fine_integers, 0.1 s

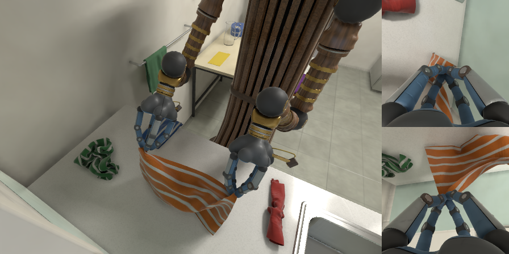R 710 -112 1163, 67 10 -73, 50 68 54, 2, tips 0 -8 178, 14 -1 180, 0 14 180, -14 -2 181. L 653 209 1132, 61 10 -79, 42 80 43, 1, tips 0 10 179, 10 1 178, 0 -11 179, -13 -4 178. Camera 936 250 1701, -53 -40 -75, -61 79 0
71028,-11156,116314,9388,22662,4897,180,0,-751,17819,1442,-119,18030,-18,1389,18005,-1407,-151,18125,65314,20938,113152,7433,24053,3940,118,0,1026,17926,1046,100,17849,-36,-1052,17857,-1302,-399,17844

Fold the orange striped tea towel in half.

69985,-10699,116037,9431,22778,4826,0,0,-427,17634,465,-16,17521,-6,476,17506,-190,33,17512,64919,22907,114231,7661,23554,4139,0,0,-608,16949,-1144,-17,16440,-2,1180,16431,832,23,16531
